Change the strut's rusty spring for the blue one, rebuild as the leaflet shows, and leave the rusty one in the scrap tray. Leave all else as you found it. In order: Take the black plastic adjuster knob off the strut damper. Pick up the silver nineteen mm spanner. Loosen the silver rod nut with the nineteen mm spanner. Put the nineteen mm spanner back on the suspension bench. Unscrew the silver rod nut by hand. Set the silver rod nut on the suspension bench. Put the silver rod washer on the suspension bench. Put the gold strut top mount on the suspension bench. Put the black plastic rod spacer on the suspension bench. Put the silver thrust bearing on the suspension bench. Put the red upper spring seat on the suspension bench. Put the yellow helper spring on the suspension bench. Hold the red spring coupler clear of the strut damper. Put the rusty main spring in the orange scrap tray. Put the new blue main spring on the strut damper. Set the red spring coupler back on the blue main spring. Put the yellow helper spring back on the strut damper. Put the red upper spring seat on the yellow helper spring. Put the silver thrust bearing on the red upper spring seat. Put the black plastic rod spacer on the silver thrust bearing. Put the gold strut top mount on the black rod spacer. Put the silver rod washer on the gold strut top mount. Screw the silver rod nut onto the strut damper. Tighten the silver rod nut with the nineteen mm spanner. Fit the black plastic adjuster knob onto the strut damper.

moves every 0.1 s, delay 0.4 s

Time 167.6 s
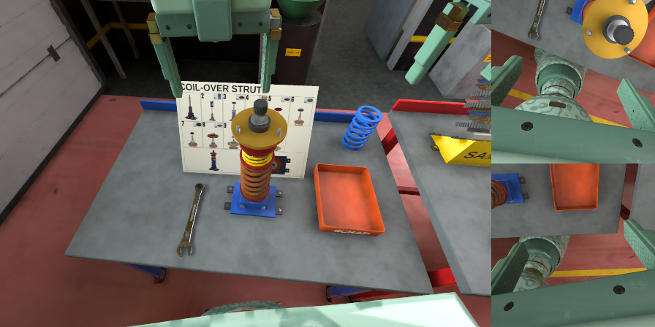C554 R574547323500600500599500511110e624511274 L489547313500600500599500512110e422502290 E493554

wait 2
L497507501500506500460
L494516502500513500460
L490526504500520500460
R498500500500500500460 L487532505500525500468
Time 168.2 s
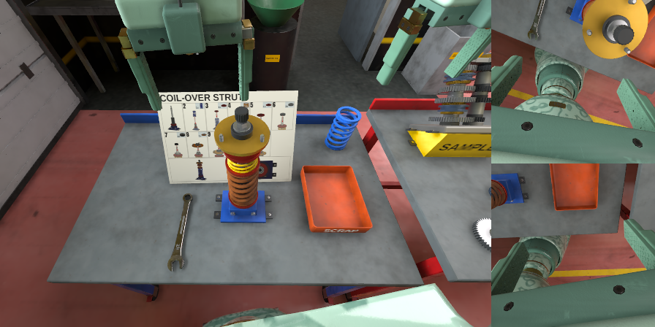C553 R568548327500600500599500517110e622511281 L485547312500600500598500517110e419503286 E490553

R487501499500501500460 L486534506500528500500
R474503499500502500460 L486535506500528500500e489543506
R459505499500503500473 L487535506500528500500e491543504
R448507499500503500500 L486535506500528500500e491543501
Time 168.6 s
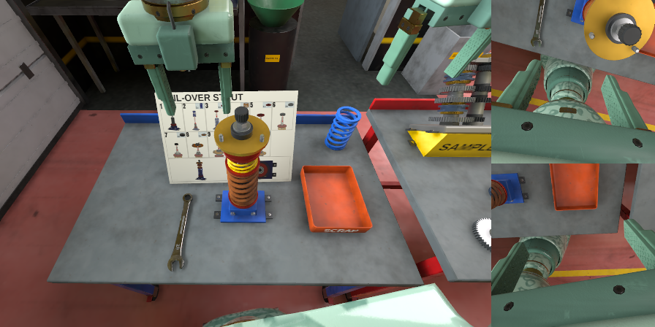C553 R568548327500600500599500517110e621511281 L482556313500600500600500495054e414513288 E490553

R444507499500504500500 L486535505500528501500e493541499
R443508499500504501500 L487535505500528501500
R443508499501504501500 L488533505501527500500
R442507499501504501500 L488533505501528500500
